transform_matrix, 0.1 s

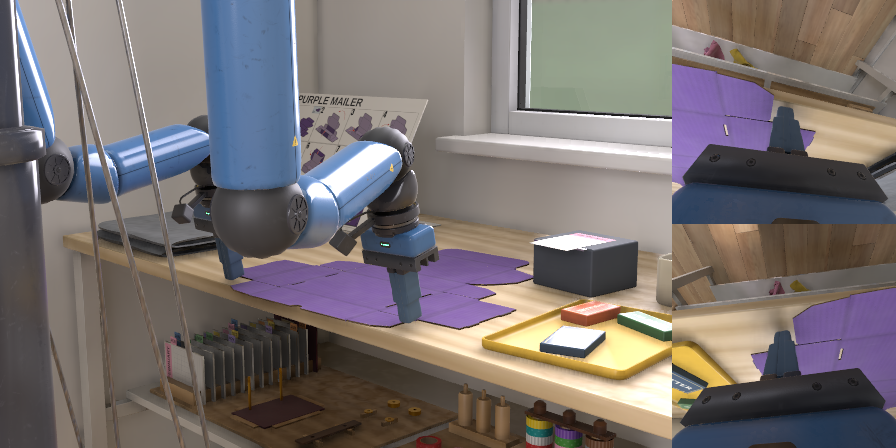R 442 -211 792, 19 -7 -98, 25 97 -2, 0. L 538 155 792, 21 -4 -98, 25 97 2, 0. Base. Camera -773 -809 1166, 85 50 -18, 50 -86 -1
right matrix: -0.948 0.252 0.194 0.442 0.243 0.967 -0.072 -0.211 -0.206 -0.021 -0.978 0.792; gripper: 0.000
left matrix: -0.946 0.252 0.206 0.538 0.250 0.968 -0.038 0.155 -0.209 0.015 -0.978 0.792; gripper: 0.000
base: 0.000 0.000 0.000

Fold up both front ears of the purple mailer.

right matrix: -0.944 0.261 0.201 0.442 0.252 0.965 -0.070 -0.205 -0.212 -0.016 -0.977 0.783
left matrix: -0.946 0.251 0.205 0.536 0.249 0.968 -0.038 0.149 -0.208 0.015 -0.978 0.782
